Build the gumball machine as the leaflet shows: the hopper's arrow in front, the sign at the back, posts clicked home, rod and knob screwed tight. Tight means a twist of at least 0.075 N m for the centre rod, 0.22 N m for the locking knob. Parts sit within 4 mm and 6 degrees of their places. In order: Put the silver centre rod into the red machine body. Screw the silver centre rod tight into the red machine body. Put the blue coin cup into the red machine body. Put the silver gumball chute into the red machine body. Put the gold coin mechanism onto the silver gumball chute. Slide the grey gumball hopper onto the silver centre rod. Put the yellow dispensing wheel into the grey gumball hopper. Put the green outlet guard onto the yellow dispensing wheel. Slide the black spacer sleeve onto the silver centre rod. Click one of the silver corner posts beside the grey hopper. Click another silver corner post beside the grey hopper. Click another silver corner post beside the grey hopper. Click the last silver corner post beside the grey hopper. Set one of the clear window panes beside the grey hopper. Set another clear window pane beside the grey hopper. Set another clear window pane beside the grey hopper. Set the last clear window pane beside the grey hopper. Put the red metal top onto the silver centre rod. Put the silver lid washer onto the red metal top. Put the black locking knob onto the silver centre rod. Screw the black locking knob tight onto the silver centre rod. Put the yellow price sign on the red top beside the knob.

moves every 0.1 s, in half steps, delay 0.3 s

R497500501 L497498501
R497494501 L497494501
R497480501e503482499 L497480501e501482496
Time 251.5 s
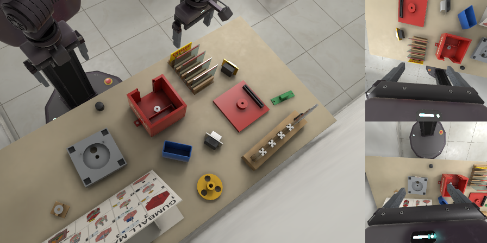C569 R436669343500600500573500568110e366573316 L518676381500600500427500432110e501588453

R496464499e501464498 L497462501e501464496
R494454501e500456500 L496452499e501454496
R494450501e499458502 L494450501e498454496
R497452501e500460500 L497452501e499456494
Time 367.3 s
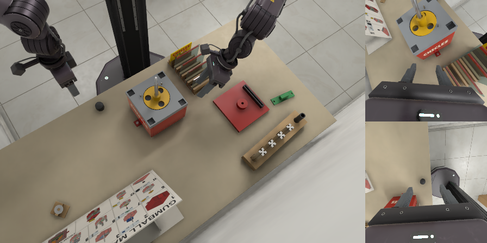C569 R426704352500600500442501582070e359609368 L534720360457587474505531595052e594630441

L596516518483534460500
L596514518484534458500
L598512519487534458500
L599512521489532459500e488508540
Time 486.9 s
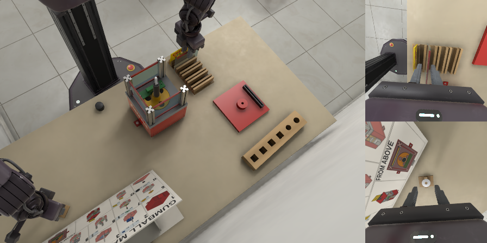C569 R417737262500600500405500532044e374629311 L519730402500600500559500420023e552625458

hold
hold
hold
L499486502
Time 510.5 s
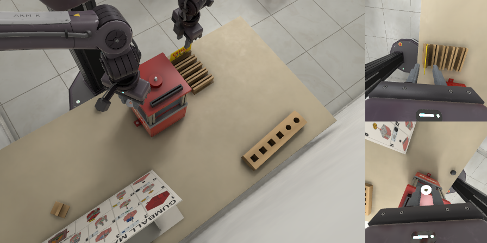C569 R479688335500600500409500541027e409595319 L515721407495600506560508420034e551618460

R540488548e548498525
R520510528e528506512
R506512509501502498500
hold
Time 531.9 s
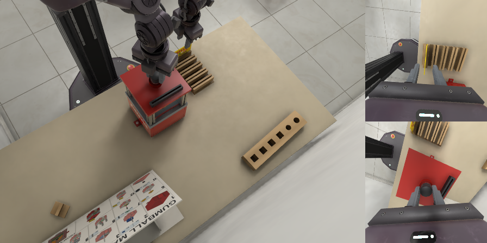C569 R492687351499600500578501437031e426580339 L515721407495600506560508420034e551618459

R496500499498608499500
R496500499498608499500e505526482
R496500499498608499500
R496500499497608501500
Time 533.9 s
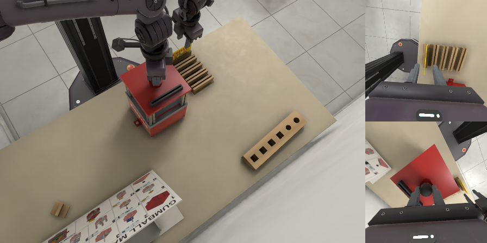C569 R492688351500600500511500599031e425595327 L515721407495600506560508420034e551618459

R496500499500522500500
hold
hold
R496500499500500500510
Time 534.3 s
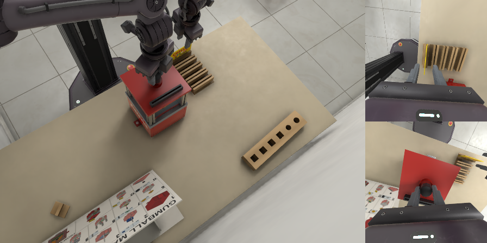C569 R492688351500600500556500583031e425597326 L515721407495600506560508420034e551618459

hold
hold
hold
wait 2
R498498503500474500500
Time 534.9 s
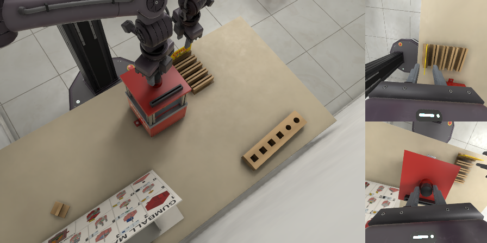C569 R492688351499600500556501583041e425597326 L515721407495600506560508420034e551618459

R498498503500430500500
R497498501500402500500e503478514
R497498501500394500500
R497498501500392500500e502474518
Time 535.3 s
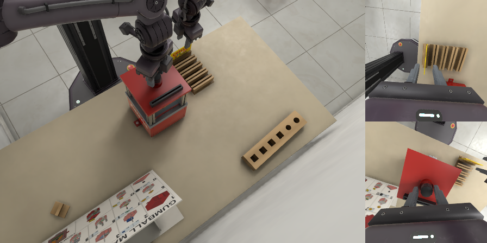C569 R492688351499600500534501594041e426596326 L515721407495600506560508420034e551618460

R497500501500392500500
R497498501500392500500
R497498501500392500500e503474521
R497498501500392500500
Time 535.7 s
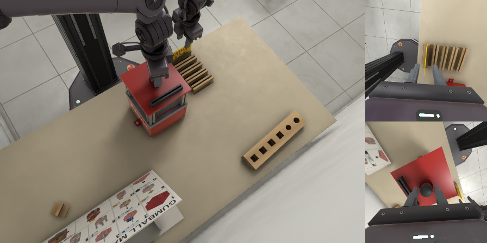C569 R492688351500600499454500589041e426590330 L515721407495600506560508420034e551618460

R496498502500394500500
R497500501500392500500e503476524
R496500499502392501500
R497498501500392500500e504476527
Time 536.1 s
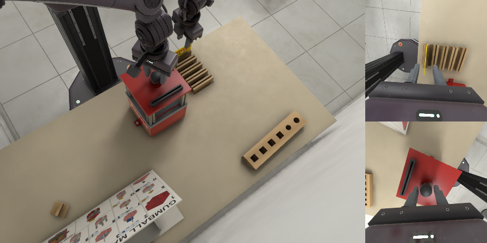C569 R492688351500600499404500527041e425585334 L515721407495600506560508420034e551618460

R497498501500392500500
R497498501500394500500e506478531
R496498502502394501500
R497498501500392500500e503488517
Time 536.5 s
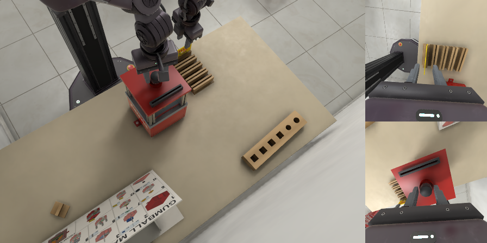C569 R492688351500600499416499446041e426579340 L515721407495600506560508420034e551618460

R497498501501392498500e502498504
R496500499500392500500e503500502
R496500499500394500500e504502501
R497498501502394501500e503504499
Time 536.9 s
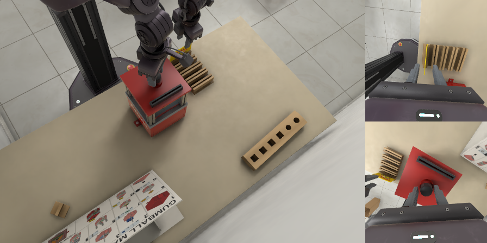C569 R492688351500600500482500402041e426576345 L515721407495600506560508420034e551618459

R497498501502392501500e503502502
R497498501500392500500e504502501
R497498501500392500500e504502498
R497500501500392500500e503500502
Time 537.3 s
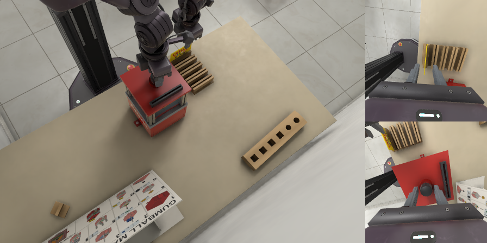C569 R492688351499600500560500420041e426575345 L515721407495600506560508420034e551618460

R497500501500392500500e503500502
R497498501500418500460
R497498501500462500500
R497498501500490500500
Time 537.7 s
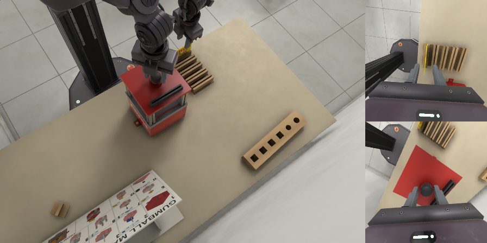C569 R492688351500600499600500491041e427575346 L515721407495600506560508420034e551618459

hold
hold
R496500499
hold
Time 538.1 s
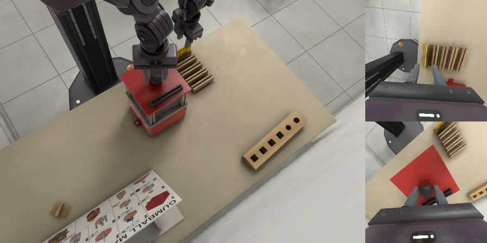C569 R492688351500600499600501508032e427574347 L515721407495600506560508420034e551618459

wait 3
R496500499500546500500
R496500499500592500500
R496500499500606500500
R496500499500608500500
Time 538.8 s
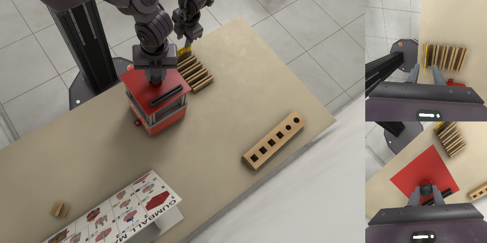C569 R492688351499600500600500494031e426575345 L515721407495600506560508420034e551618459

R496500499498608499500
R496500499498608499500
R496500499498608499500
R496500499498608499500
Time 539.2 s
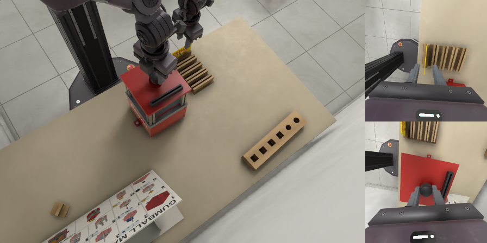C569 R492688351499600500563500423031e426581338 L515721407495600506560508420034e551618459

R496500499498608499500
R496500499498608499500e504524483
R496500499498608499500
R496500499497606501500
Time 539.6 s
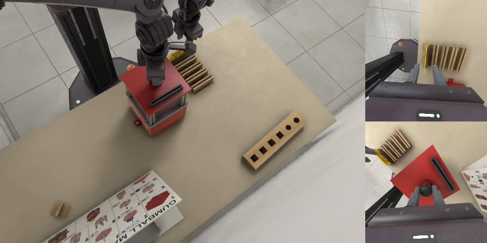C569 R493688351500600500486500401031e425588331 L515721407495600506560508420034e551618459

R496500499497608501500
R496500499497608501500e507524490
R496500499499608502500e508516496
R496500499499608502500e506504502
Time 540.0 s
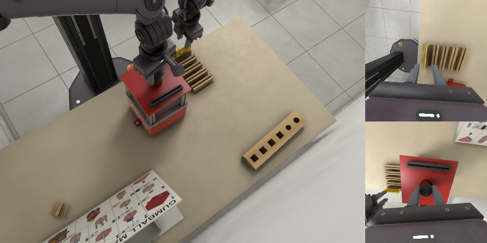C569 R493688351500600500417500444031e425593327 L515721407495600506560508420034e551618459

R494500501499608502500e507500504
R494500501499608502500e507498504
R496500499499608502500e508502503
R496500499499608502500e507500504
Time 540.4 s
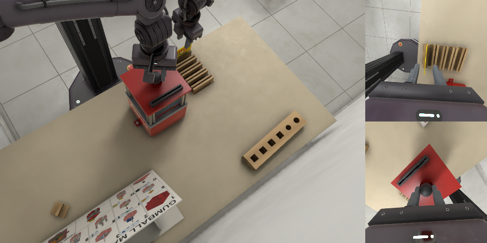C569 R492688351500600500403500523031e425595326 L515721407495600506560508420034e551618460

R497500501500608500500e506506502
R497500501500608500500e505500503
R497500501500608500500e506504502
R497500501500608500500e505500503
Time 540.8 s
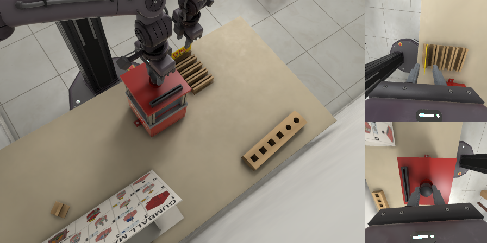C569 R492688351500600500451500587031e425595327 L515721407495600506560508420034e551618460

R496500499500608500500e504504501
R496500499500600500500
R496500499500562500500
hold
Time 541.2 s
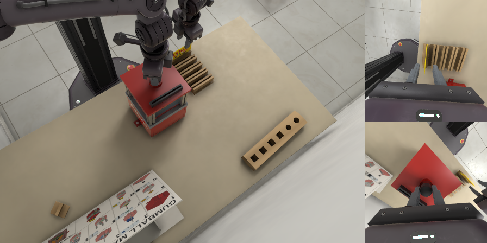C569 R492688351500600500531500595031e425595327 L515721407495600506560508420034e551618460

hold
hold
R497500501500500500510
R497500501500500500509
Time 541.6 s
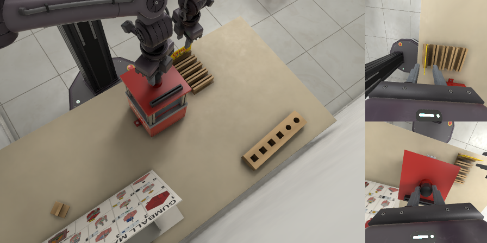C569 R492688351500600500556500583031e426597326 L515721407495600506560508420034e551618460

hold
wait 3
R497498501500476500500
R497498501500432500500e502482511
R497498501500402500500
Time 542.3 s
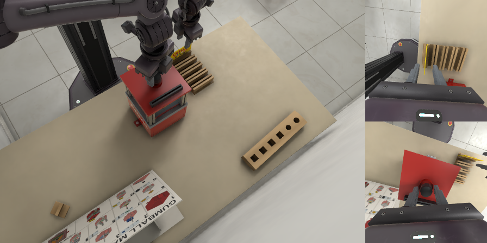C569 R492688351499600500556500583040e426597326 L515721407495600506560508420034e551618460

R496498502500394500500e502474516
R496500502500392500500
R496500499500392500500
R496498499500392500500e501474520
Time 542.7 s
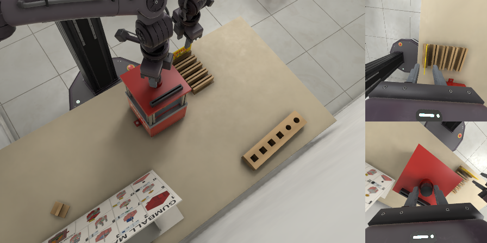C569 R493688351499600500504500600040e426593328 L515721407495600506560508420034e551618460

R497498501500392500500
R497498501500394500500
R497498501500392500500e503474524
R497498501500392500500
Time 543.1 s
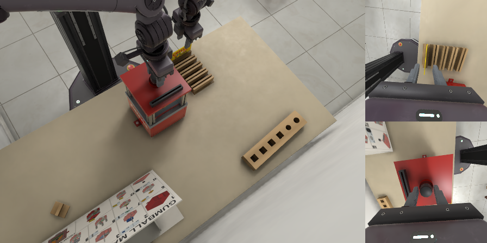C569 R492688351500600499429500570040e426587332 L515721407495600506560508420034e551618459

R497498501500392500500
R497498501500392500500e504476527
R496500499500392500500
R496500499500394500500e506478531
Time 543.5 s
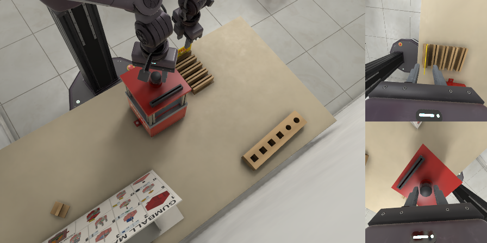C569 R492688351500600499400500496040e426581337 L515721407495600506560508420034e551618459

R497498501502394501500
R497498501502392501500e504492515
R497498501500392500500e503502499
R497500501501392498500
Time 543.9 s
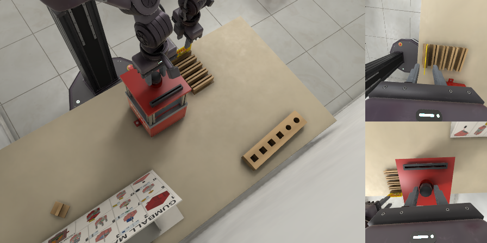C569 R492688351500600499436499424040e427576344 L515721407495600506560508420034e551618459

R497500501501392498500e503500502
R496498499500392500500e502508494
R497498501500392500500e504504501
R497498501500394500500e505500503
